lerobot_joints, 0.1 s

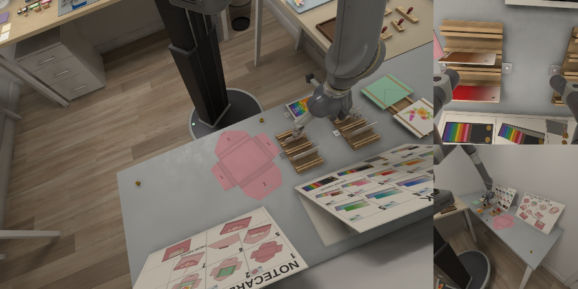R joints 8 53 -12 104 16 29 -99, 568 -164 901, 2 -1 -100, 56 83 0, 114, tips 0 -70 176, 30 125 157, 0 67 178, -30 124 158. Torso joints 924. Base. Camera 562 -574 1516, -35 26 -90, 81 57 -16
{"j1.pos": 7.7, "j2.pos": 52.5, "j3.pos": -12.4, "j4.pos": 103.7, "j5.pos": 15.8, "j6.pos": 28.9, "j7.pos": -99.5, "grip.pos": 75, "thumb_x.pos": 0.0, "thumb_y.pos": -70.3, "thumb_z.pos": 176.0, "index_x.pos": 30.3, "index_y.pos": 124.8, "index_z.pos": 156.6, "middle_x.pos": 0.0, "middle_y.pos": 67.2, "middle_z.pos": 178.3, "ring_x.pos": -30.3, "ring_y.pos": 124.0, "ring_z.pos": 157.6, "t1.pos": 924.2, "forward.pos": 0.0, "left.pos": 0.0, "turn_left.pos": 0.0}

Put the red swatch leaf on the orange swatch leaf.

{"j1.pos": 12.2, "j2.pos": 50.8, "j3.pos": -10.4, "j4.pos": 107.3, "j5.pos": 18.9, "j6.pos": 16.4, "j7.pos": -100.0, "grip.pos": 75, "thumb_x.pos": 0.0, "thumb_y.pos": -70.2, "thumb_z.pos": 176.1, "index_x.pos": 30.3, "index_y.pos": 124.9, "index_z.pos": 156.4, "middle_x.pos": 0.0, "middle_y.pos": 67.6, "middle_z.pos": 178.2, "ring_x.pos": -30.3, "ring_y.pos": 124.7, "ring_z.pos": 156.9, "t1.pos": 924.2, "forward.pos": 0.2, "left.pos": 0.0, "turn_left.pos": 0.0}
